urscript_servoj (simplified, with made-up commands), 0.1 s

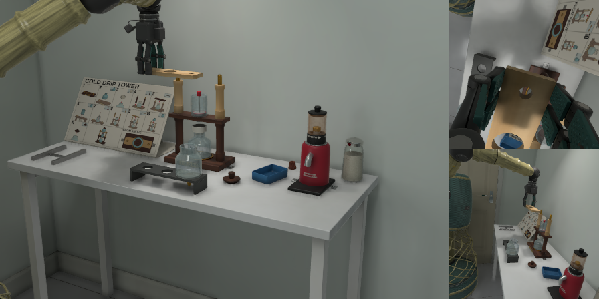R joints 125 20 68 89 123 84 -64, 754 28 329, 0 0 -100, 83 56 0, 56. Torso joints 510. Camera 122 -1739 631, 43 85 -30, 89 -45 0
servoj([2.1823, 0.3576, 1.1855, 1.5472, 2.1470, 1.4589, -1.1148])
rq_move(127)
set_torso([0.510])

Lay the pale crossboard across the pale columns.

servoj([2.1854, 0.3595, 1.1869, 1.4687, 2.1477, 1.5084, -1.1801])
rq_move(149)
